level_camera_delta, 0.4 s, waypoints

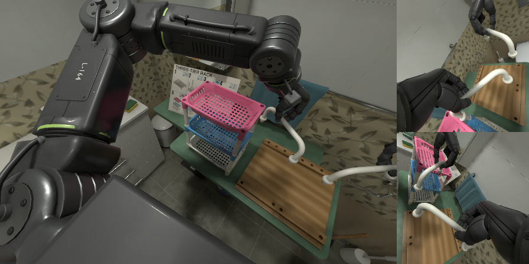R 396 281 130, 0 100 0, -2 0 100, 8, tips 13 28 104, 20 47 106, 5 48 105, -9 35 47, -18 35 43. L 223 280 269, 0 100 0, -97 0 -24, 8, tips 13 -29 104, 20 -49 105, 5 -49 105, -8 -35 47, -18 -35 43. Base. Head 28 52. Camera 708, 0 78 62, 100 0 0

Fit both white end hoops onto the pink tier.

R500500500500500500492t502512497i498491497m500495498r500500500l501499501 L500500500500500500492t501488496i499506498m499506497r500501501l501501501 B575580501
